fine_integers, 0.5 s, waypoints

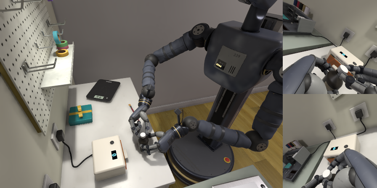R 601 -10 105, 18 90 -39, 98 -21 -4, 11, tips 15 29 124, 15 66 126, 6 44 67, -10 40 59, -22 40 53. L 597 5 58, 58 -69 -44, -77 -64 0, 40, tips 14 -20 124, 24 -75 125, 6 -75 126, -10 -43 56, -22 -42 51. Camera 860 344 690, -44 -64 -63, -83 55 3
60087,-1033,10462,-16867,-13326,-10788,1114,1528,2895,12379,1489,6631,12588,639,4387,6658,-970,3997,5895,-2158,3992,5336,59672,456,5796,21185,-9845,13275,4025,1399,-1956,12423,2398,-7472,12483,639,-7490,12581,-1024,-4300,5615,-2202,-4208,5078

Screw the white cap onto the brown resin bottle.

60229,-714,10476,-16837,-13323,-10786,1778,1517,2626,12489,1479,7087,12553,639,4336,7316,-965,3933,6439,-2083,3839,5825,59708,406,5832,21201,-9858,13245,2497,1817,-5031,11536,2257,-5929,12213,605,-6065,12081,-1058,-4247,5596,-2165,-4209,5067
